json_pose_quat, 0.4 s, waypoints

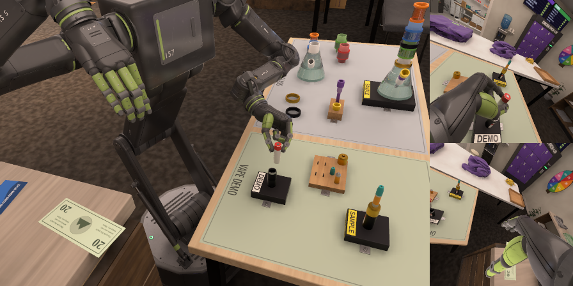R 340 -339 429, 0 0 -100, 100 0 0, 96, tips 15 -12 123, 21 106 124, 4 106 125, -13 107 122, -28 104 102. L 452 -2 155, 53 -73 -44, -81 -59 -1, 5, tips 14 -32 124, 15 -61 125, 7 -44 66, -10 -42 59, -21 -41 53. Base. Camera 838 -587 738, -57 53 -63, 72 69 -7
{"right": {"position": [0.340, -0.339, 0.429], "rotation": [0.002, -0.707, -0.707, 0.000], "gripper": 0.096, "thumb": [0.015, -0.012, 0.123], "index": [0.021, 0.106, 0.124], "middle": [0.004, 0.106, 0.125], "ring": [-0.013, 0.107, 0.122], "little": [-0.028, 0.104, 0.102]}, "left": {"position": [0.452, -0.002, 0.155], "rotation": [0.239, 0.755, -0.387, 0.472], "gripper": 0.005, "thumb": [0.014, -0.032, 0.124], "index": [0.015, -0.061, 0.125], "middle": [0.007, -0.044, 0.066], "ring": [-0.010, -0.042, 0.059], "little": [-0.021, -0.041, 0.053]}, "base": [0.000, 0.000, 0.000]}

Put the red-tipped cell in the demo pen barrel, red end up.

{"right": {"position": [0.340, -0.338, 0.428]}, "left": {"position": [0.446, -0.012, 0.139], "rotation": [0.251, 0.741, -0.376, 0.497], "gripper": 0.000, "thumb": [0.015, -0.037, 0.123], "index": [0.015, -0.057, 0.124], "middle": [0.007, -0.044, 0.067], "ring": [-0.010, -0.042, 0.060], "little": [-0.021, -0.041, 0.054]}}
